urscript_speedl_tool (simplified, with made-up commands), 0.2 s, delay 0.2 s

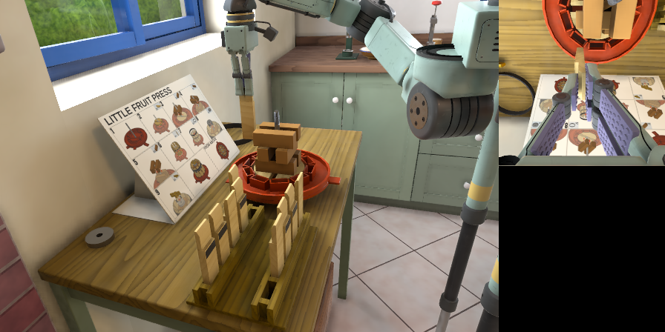R -26 228 871, -1 100 0, -35 0 -94, 7. Base. Camera 1259, -3 46 89, 100 7 0

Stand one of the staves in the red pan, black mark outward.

speedl(in_tool([0.117, -0.006, 0.090, 0.01, 0.00, -0.49]), a=5)
rq_move(255)
set_base([0.000, 0.000, 0.00])
